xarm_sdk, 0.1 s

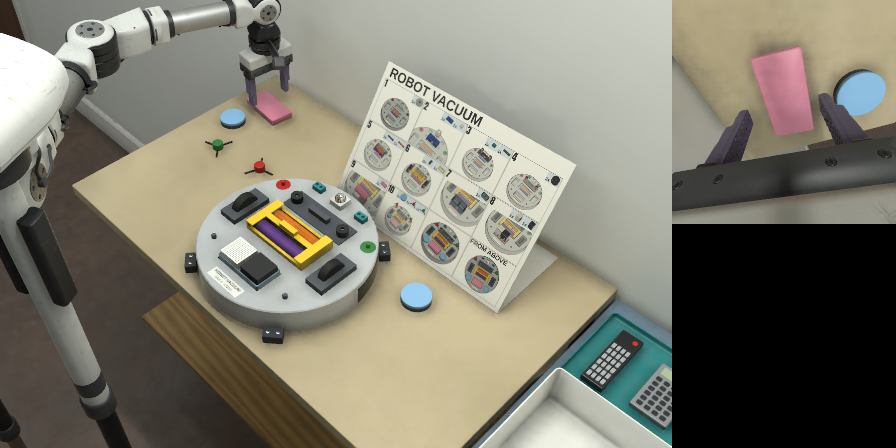R 891 -133 849, 1 0 -100, -86 51 -1, 76. Base. Camera -394 -817 1906, 65 26 -72, 37 -93 0
arm.set_servo_cartesian([890.9, -133.2, 849.3, -179.6, 0.6, -120.8])
arm.set_gripper_position(586)
base.move(0.0, 0.0, 0.0)

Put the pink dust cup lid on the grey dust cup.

arm.set_servo_cartesian([890.6, -133.8, 846.7, -179.5, 0.6, -120.8])
